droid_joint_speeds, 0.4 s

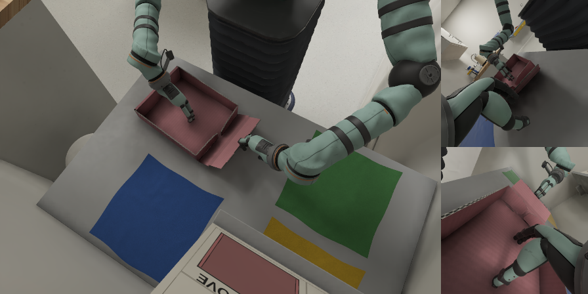R joints 24 21 -30 92 76 -81 -19, 419 -67 814, 1 2 -100, 26 96 2, 78, tips 13 -6 105, 18 84 105, 3 84 105. L joints 42 51 -50 78 135 -77 -63, 449 202 868, -2 -18 -98, 12 98 -18, 38, tips 13 -13 104, 17 -65 105, 4 -62 105. Torso joints 314. Base. Camera 718 282 1598, -30 -21 -93, -51 86 -3

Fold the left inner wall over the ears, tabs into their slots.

[0.00, 0.00, 0.00, -0.01, 0.00, 0.00, 0.00, 0.01, -0.001, 0.002, -0.001, 0.000, 0.000, 0.000, 0.000, 0.003, -0.001, 0.15, 0.06, -0.13, 0.23, -0.25, 0.07, 0.34, 0.47, 0.000, 0.000, 0.000, 0.000, 0.000, 0.000, 0.000, -0.010, 0.000, 0.000, 0.000, 0.000, 0.000]
